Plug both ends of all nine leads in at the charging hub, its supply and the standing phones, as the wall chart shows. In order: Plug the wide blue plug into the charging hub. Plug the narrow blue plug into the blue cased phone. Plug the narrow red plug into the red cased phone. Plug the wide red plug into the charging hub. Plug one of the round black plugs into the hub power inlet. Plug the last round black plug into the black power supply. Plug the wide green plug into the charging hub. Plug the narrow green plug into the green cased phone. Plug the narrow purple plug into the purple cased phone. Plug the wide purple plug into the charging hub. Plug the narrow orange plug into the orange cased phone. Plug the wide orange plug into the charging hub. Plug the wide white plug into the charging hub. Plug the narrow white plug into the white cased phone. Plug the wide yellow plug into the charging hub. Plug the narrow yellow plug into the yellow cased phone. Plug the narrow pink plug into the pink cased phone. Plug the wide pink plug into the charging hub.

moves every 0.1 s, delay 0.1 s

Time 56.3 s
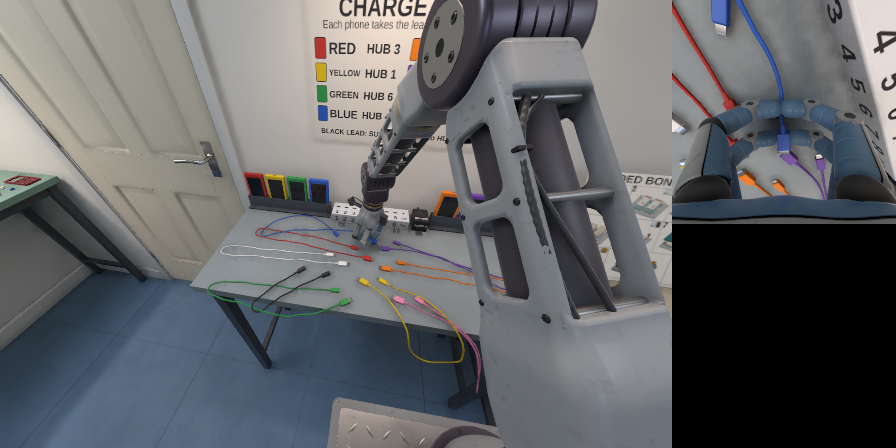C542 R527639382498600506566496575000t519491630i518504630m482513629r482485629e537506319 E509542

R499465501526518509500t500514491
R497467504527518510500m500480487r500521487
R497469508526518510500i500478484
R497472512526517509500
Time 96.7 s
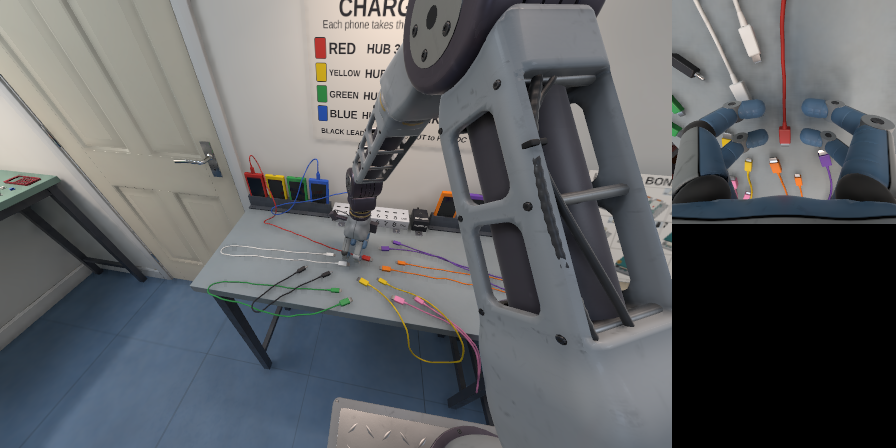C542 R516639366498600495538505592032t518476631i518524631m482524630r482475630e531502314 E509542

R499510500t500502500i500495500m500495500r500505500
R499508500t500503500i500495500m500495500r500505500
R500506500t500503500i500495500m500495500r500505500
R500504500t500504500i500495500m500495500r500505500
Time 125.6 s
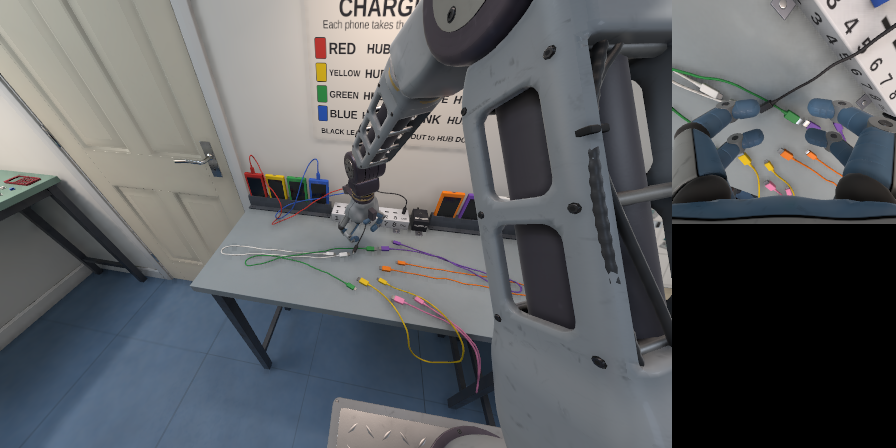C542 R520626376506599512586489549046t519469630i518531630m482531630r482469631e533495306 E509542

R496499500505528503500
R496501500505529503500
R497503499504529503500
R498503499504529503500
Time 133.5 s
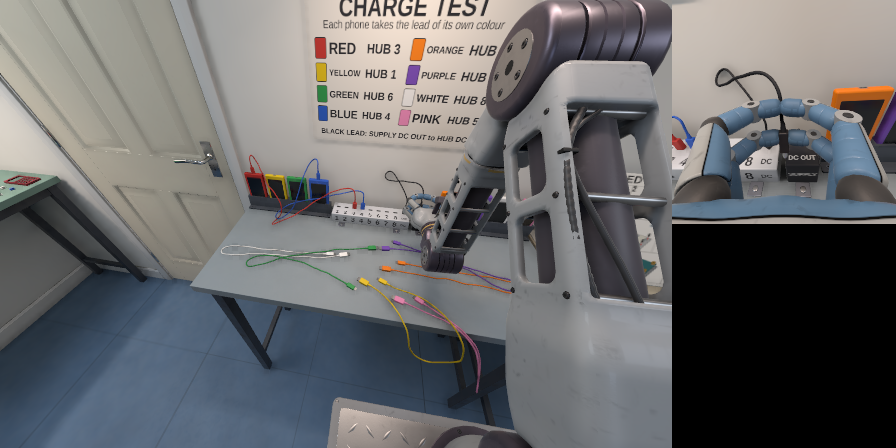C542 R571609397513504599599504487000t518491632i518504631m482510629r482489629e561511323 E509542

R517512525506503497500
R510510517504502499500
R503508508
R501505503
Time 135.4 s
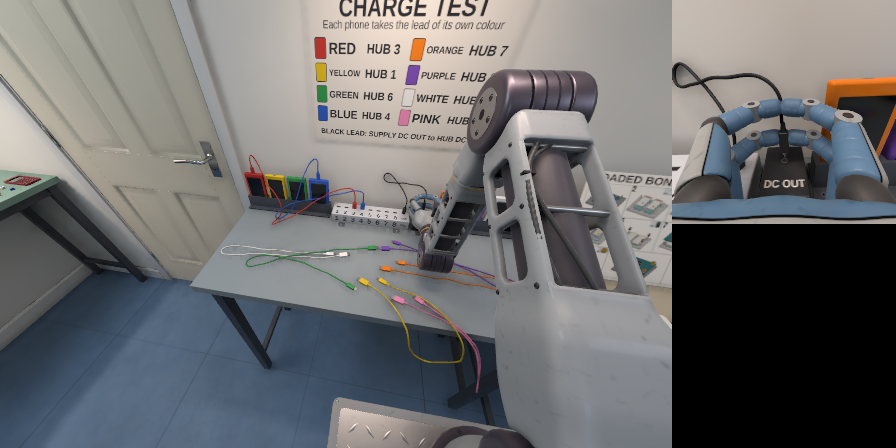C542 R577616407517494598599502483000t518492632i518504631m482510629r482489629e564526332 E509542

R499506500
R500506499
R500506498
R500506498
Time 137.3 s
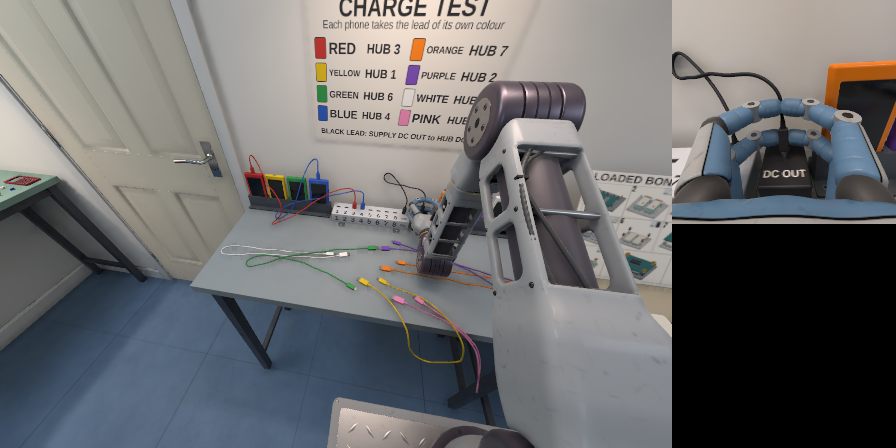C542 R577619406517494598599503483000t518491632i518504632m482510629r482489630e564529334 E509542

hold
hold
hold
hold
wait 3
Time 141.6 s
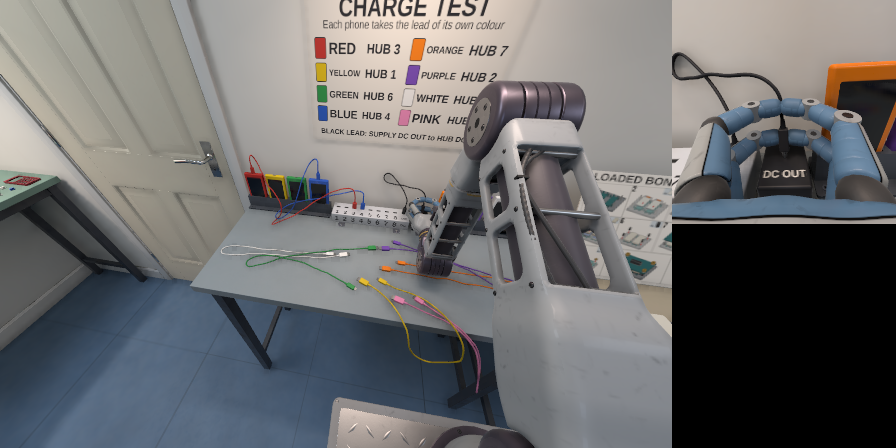C542 R577619406517494598599503483000t518492632i518504632m482510629r482489630e564529334 E509542

hold
hold
hold
hold
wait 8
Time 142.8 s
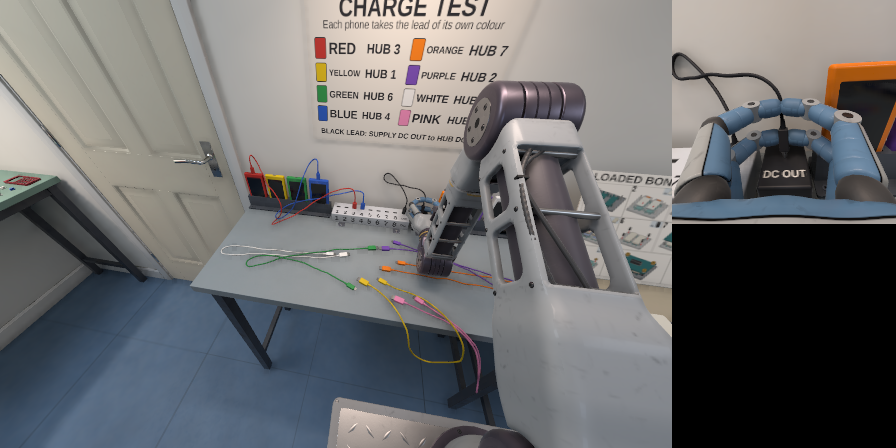C542 R577619406517494598599503483000t518492632i518504632m482510629r482489630e564529334 E509542

hold
hold
hold
hold
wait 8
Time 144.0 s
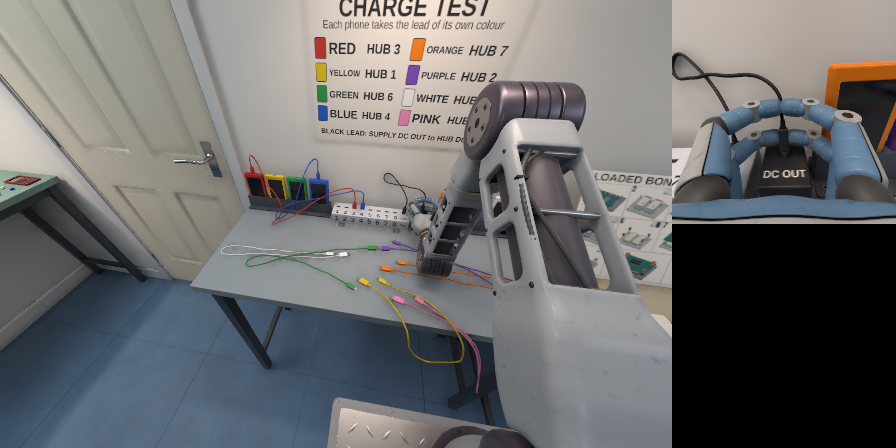C542 R577619406517494598599503483000t518492632i518504632m482510629r482489630e564529334 E509542

hold
hold
hold
hold
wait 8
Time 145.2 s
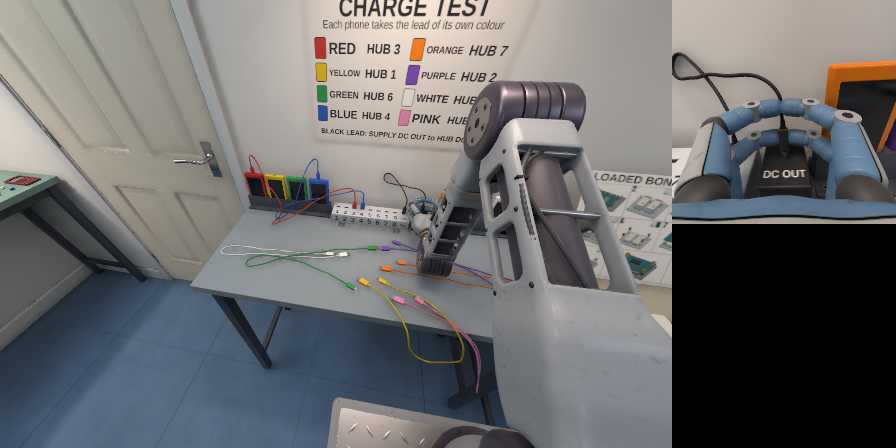C542 R577619406517494598599503483000t518492632i518504632m482510629r482489630e564529334 E509542

hold
hold
hold
hold
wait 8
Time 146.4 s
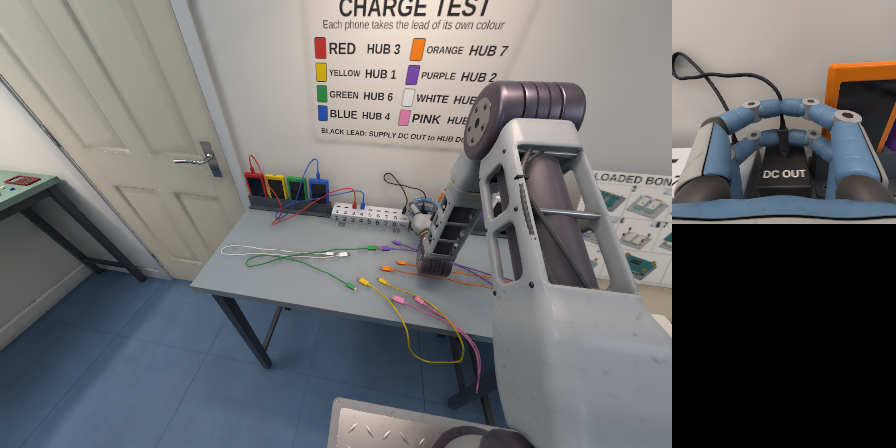C542 R577619406517494598599503483000t518492632i518504632m482510629r482489630e564529334 E509542

hold
R500499499t500519485i500473476m500477484r500524483
R500497500i500472475m500476483r500525482
R501497503t500519484
R501498506
R501500506
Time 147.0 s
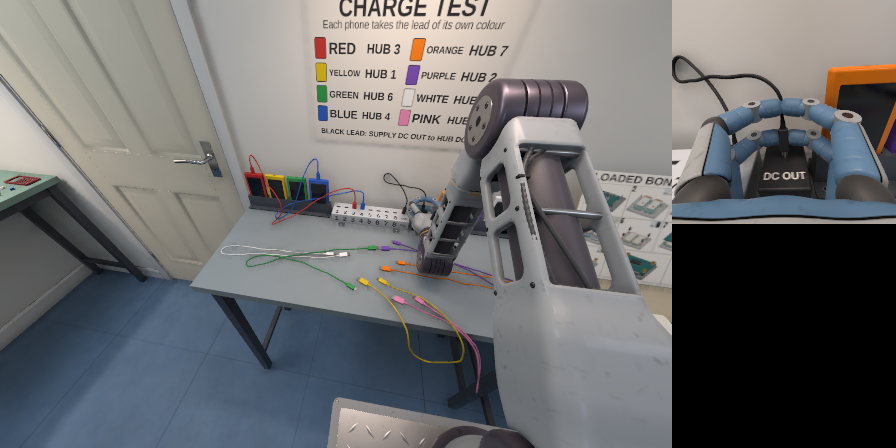C542 R577618407517494598599503483000t518492632i518504632m482509629r482489630e564529334 E509542

R500500504
R500500502
hold
hold
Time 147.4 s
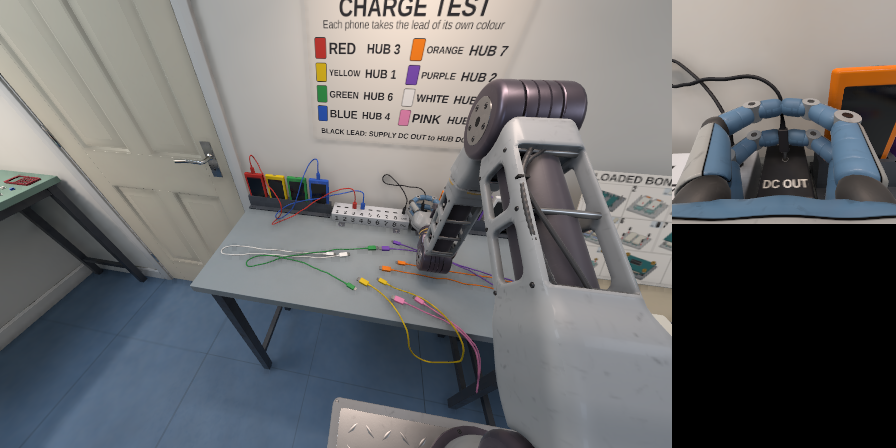C542 R577618408517494598599503483000t518492632i518504632m482509629r482489630e564529334 E509542

hold
hold
R501500501
R501501501500501501500
R501503501
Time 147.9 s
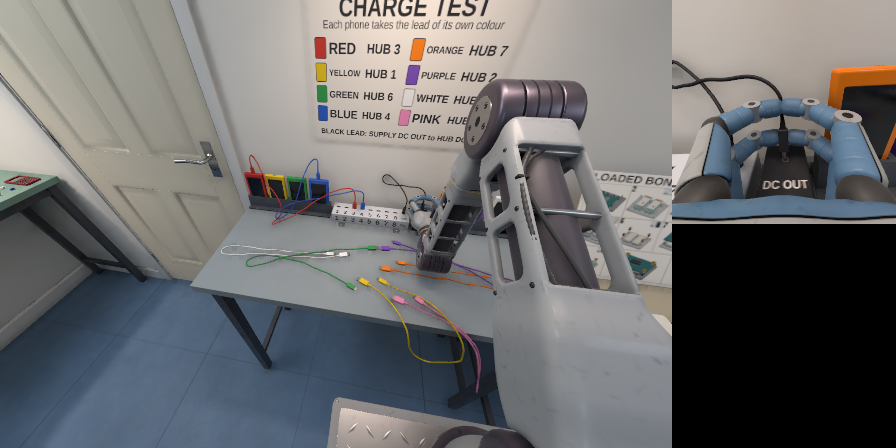C542 R578618408517494598599503483000t518492632i518504632m482509629r482489630e564529334 E509542

R500505500500500500500
R500505497
R500504495
R500504495
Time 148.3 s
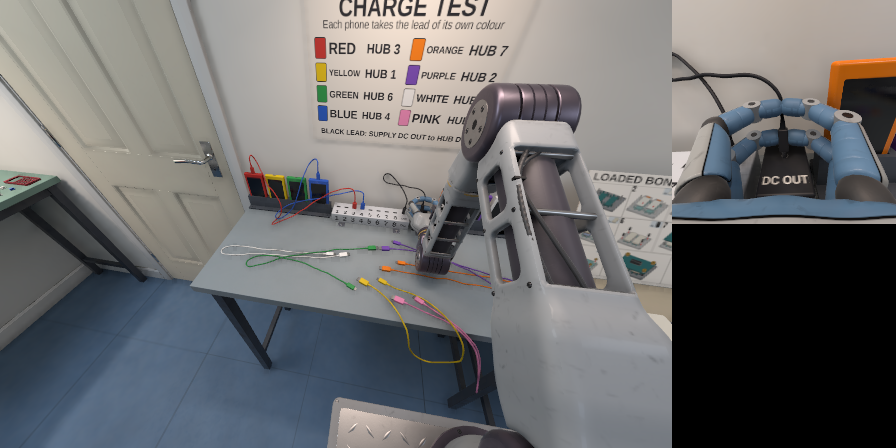C542 R578620408518494598598503482000t518492632i518504632m482509629r482489630e564530334 E509542

R500507496
R499509497
R499511497
R499513496
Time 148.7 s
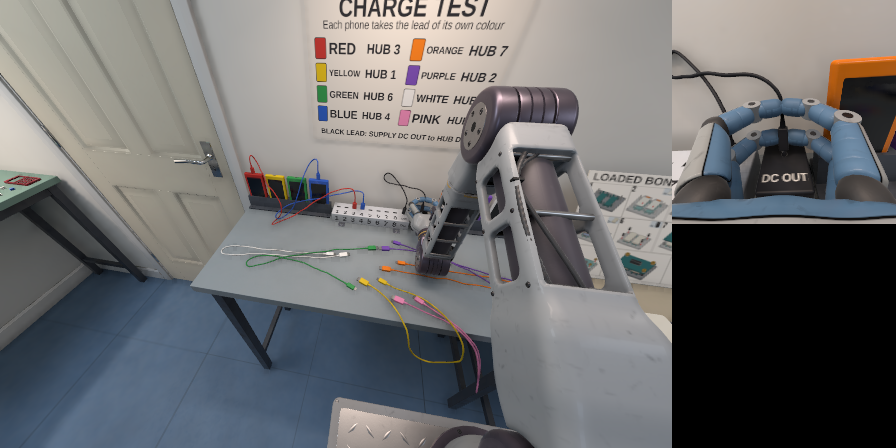C542 R578620408518492598598503483000t518492632i518504632m482509630r482489630e564531335 E509542

R500515496m500476482
R499516495r500526481
R500500500500500500500
Rr500526480
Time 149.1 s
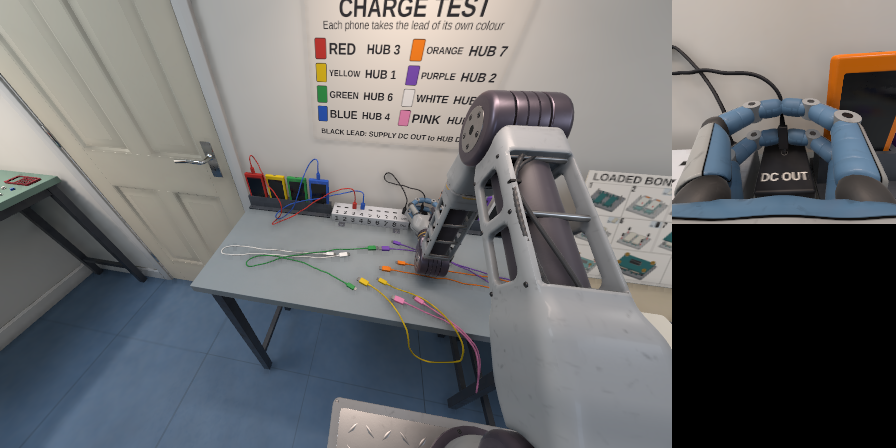C542 R578621408518492598598503482000t518492632i518504632m482509630r482489631e564532336 E509542

Rt500519485
R500501500r500526481
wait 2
R500501498
R499501496
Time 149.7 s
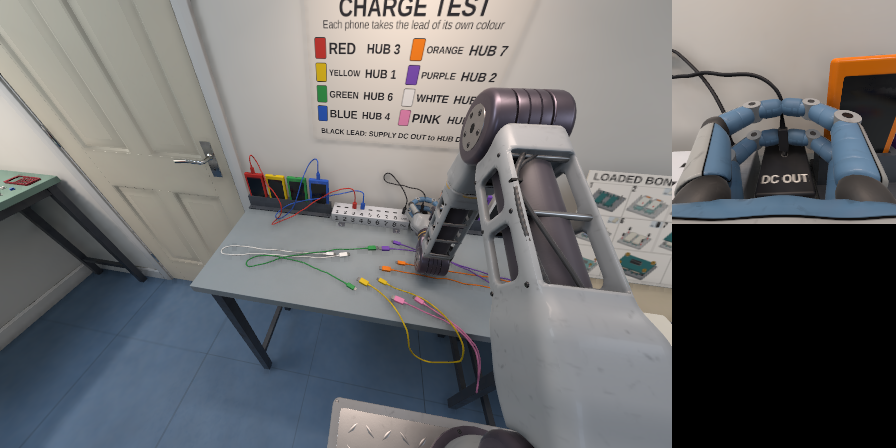C542 R578620408518492598598504482000t518492632i518504633m482509630r482489630e564532335 E509542

R499501495
R499502495
hold
hold
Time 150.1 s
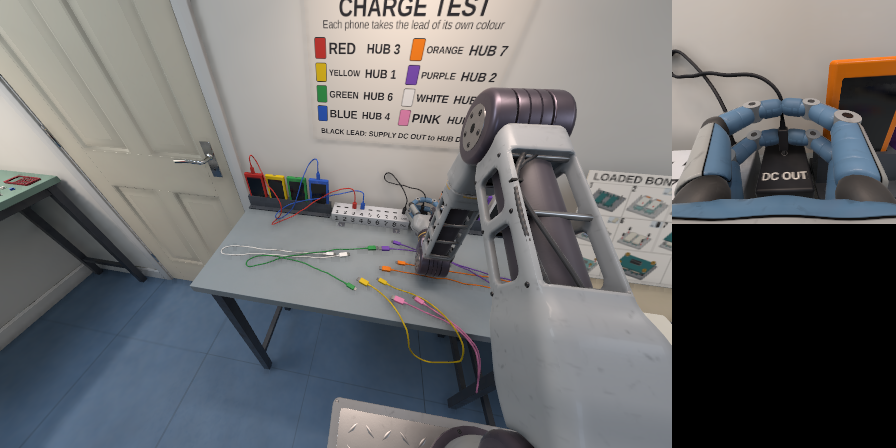C542 R577620407518491598598503483000t518493632i518505633m482509630r482489631e564532335 E509542

hold
R499502497i500471474
R498502495
R498504495
R499506496
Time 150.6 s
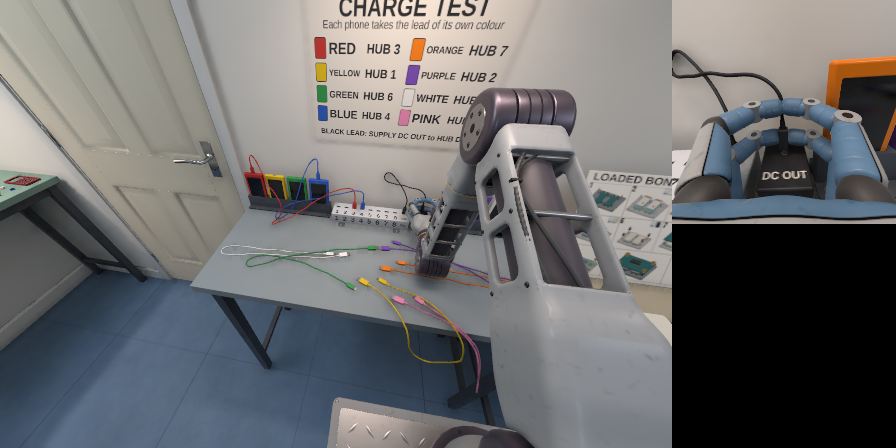C542 R577620407518491598598503483000t518493631i518505633m482509630r482489631e564532335 E509542

R499509497
R499510497
R499511497
R499512497
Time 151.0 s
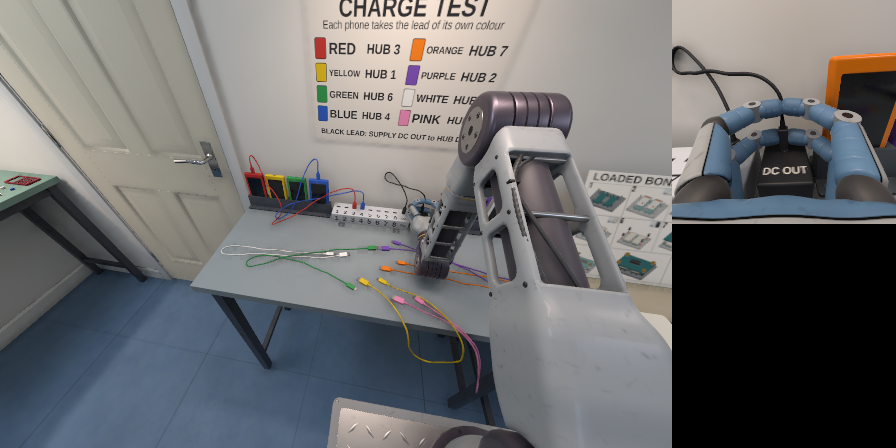C542 R577621407518491598598503483000t518493631i518505633m482509630r482489631e564533336 E509542

R499511497
R499513497
R499513497
R499513497
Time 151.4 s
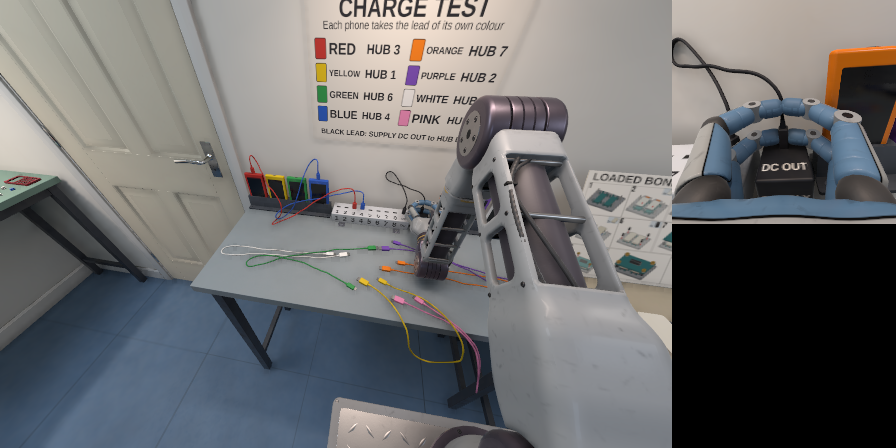C542 R577622407518490598598503483000t518493631i518505633m482509630r482489631e564534337 E509542

hold
hold
R499509497t500516487i500475478m500479484r500522483
R499506497t500501496i500494490m500494494r500507493
R499504496t500484499i500517497m500514499r500487499
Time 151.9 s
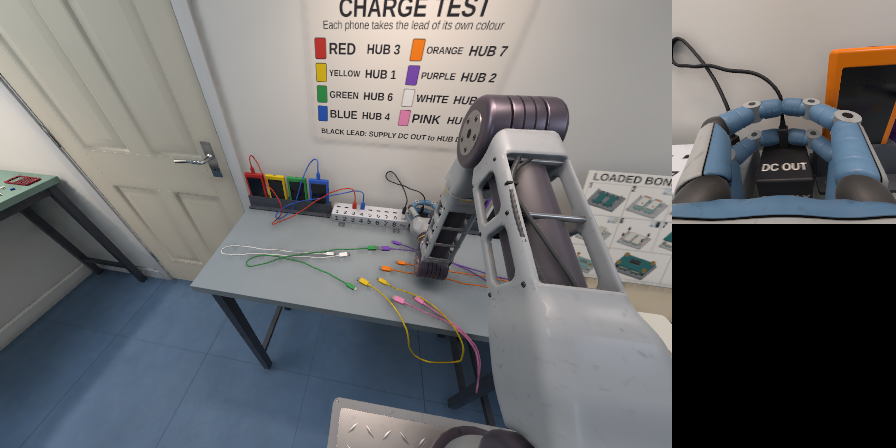C542 R577622407518491598598503483000t518492631i518505633m482510630r482489631e564534336 E509542

R499503496t500477500i500526498m500521500r500480500
R499501496t500476501i500528501m500523501r500478501
R499498496t500488500i500517501m500519501r500486501
R499498493i500506500m500508500r500495500
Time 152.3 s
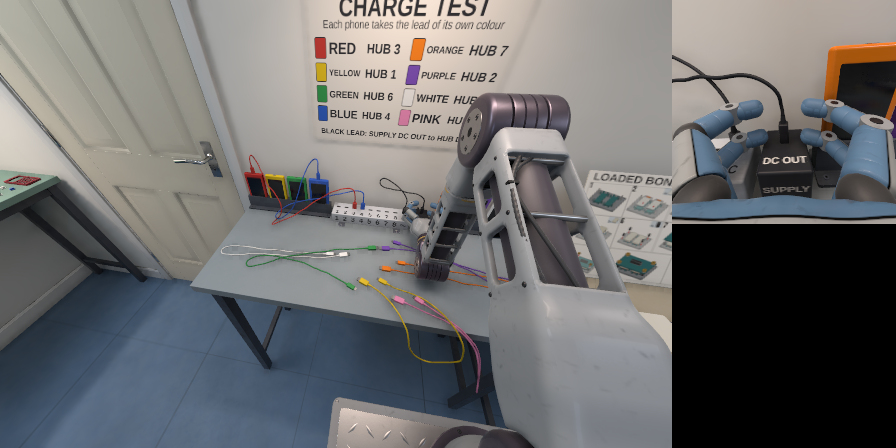C542 R577622405518492598598503483043t518469631i518528631m482529630r482471631e564533336 E509542

R497496489t500501500m500501500
R494492486497499499500m500497500r500501500
R491486485493499497500
R487482489485498492500
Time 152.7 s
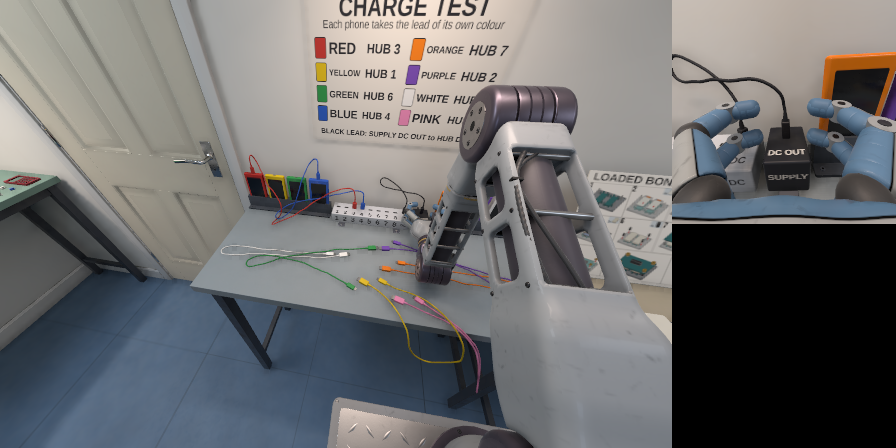C542 R575619399517496599599501483046t518469631i518531631m482532630r482468631e563528333 E509542

R482480495478496486500
R478479498476493482500
R475481498476491481500
R472484496476489481500
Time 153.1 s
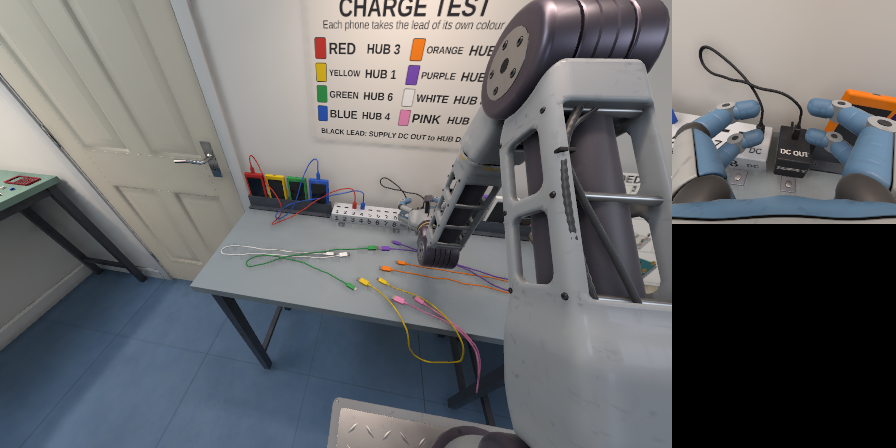C542 R568613398512520597597479492046t518469631i518531631m482532630r482469631e559511323 E509542

R469486495477487481500
R467492493477485482500
R466497491477484482500
R466502488478482483500
